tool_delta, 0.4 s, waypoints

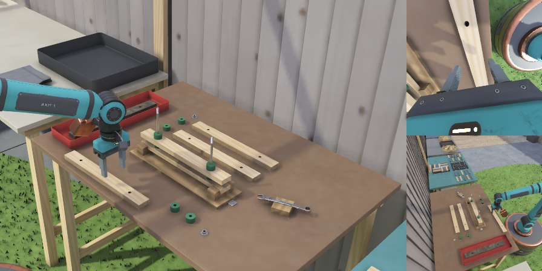R -262 983 1426, 0 100 1, -69 0 -73, 62. Camera 1052, 2 51 86, 100 -3 0

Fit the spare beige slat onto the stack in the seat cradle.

R503503551499501499500
